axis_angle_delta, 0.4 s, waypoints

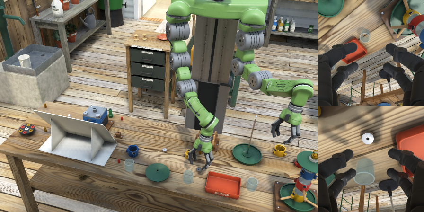R 540 56 79, 18 -7 -98, 34 94 -1, 53, tips 19 -35 146, 18 35 147, -18 35 146, -18 -34 147. L 488 422 311, 17 -12 -98, 58 81 0, 44, tips 18 30 146, 18 -30 147, -18 -29 146, -18 30 147. Base. Camera 1712 160 1270, -78 -22 -58, -28 96 1

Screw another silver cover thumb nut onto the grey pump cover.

right position: -0.3 -0.8 -4.3; rotation: 0.01 -0.04 -1.00 7.3; gripper: 5.4; thumb: 0.0 0.0 0.0; index: 0.0 0.1 -0.1; middle: 0.0 0.1 0.0; ring: 0.0 0.0 0.0
left position: 0.0 0.0 0.0; gripper: 4.4; thumb: 0.0 0.0 0.0; index: 0.0 0.0 0.0; middle: 0.0 0.0 0.0; ring: 0.0 0.0 0.0
base: 0.0 0.0 0.0
